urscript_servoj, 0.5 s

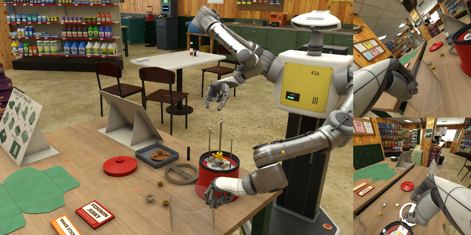R joints 122 61 -109 123 -101 95 -2, 545 -235 364, 53 4 -85, 6 -100 -1, 22, tips 14 24 134, 16 77 135, 7 47 80, -11 44 71. L joints 73 17 -54 35 115 -48 -62, 834 -32 135, 12 -34 -93, -32 87 -36, 0, tips 17 -43 133, 26 -58 135, 6 -56 135, -11 -47 60. Torso joints 681. Base. Camera 1569 411 794, -72 -59 -37, -64 77 0
servoj([2.1292, 1.0622, -1.8970, 2.1488, -1.7635, 1.6499, -0.0406]) # right
rq_move(202) # right
set_thumb([0.014, 0.024, 0.134]) # right
set_index([0.016, 0.077, 0.135]) # right
set_middle([0.007, 0.047, 0.080]) # right
set_ring([-0.011, 0.044, 0.071]) # right
servoj([1.2820, 0.2894, -0.9397, 0.6162, 2.0001, -0.8378, -1.0787]) # left
rq_move(255) # left
set_thumb([0.017, -0.043, 0.133]) # left
set_index([0.026, -0.058, 0.135]) # left
set_middle([0.006, -0.056, 0.135]) # left
set_ring([-0.011, -0.047, 0.060]) # left
set_torso([0.681])
set_base([0.000, 0.000, 0.0000])

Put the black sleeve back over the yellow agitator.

servoj([2.0578, 1.2660, -2.0287, 2.3649, -1.9519, 1.6252, 0.0376]) # right
rq_move(201) # right
set_thumb([0.015, 0.024, 0.133]) # right
servoj([1.2805, 0.2857, -0.9317, 0.6064, 2.0031, -0.8400, -1.0909]) # left
set_thumb([0.013, -0.081, 0.112]) # left
set_index([0.020, -0.036, 0.123]) # left
set_middle([0.004, -0.034, 0.119]) # left
set_ring([-0.011, -0.046, 0.061]) # left
set_torso([0.682])
set_base([0.000, 0.000, 0.0001])
